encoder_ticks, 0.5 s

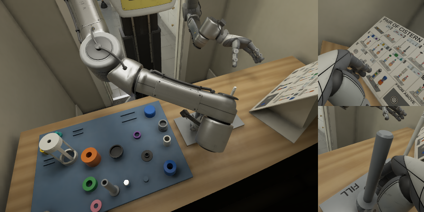R joints 67 12 -68 54 111 -84 -62, 562 44 41, -36 -18 -91, -44 90 0, 32, tips 14 24 134, 26 73 136, 7 72 135, -11 43 65. L joints -32 18 -20 132 -54 -60 141, 399 363 132, 89 -6 -46, -7 -100 0, 104, tips 9 10 133, 25 -112 135, 6 -113 135, -11 -113 131. Torso joints 785. Base. Camera 845 -191 600, -59 17 -79, 33 94 -3
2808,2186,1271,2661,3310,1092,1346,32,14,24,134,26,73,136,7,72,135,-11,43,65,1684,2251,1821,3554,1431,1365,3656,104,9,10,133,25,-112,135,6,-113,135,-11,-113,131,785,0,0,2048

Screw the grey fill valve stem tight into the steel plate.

2722,2426,1181,3086,3091,1582,2024,17,14,37,131,25,63,134,7,67,133,-11,45,60,1684,2251,1822,3553,1431,1365,3656,104,9,10,133,25,-112,135,7,-113,135,-11,-113,131,785,0,0,2048
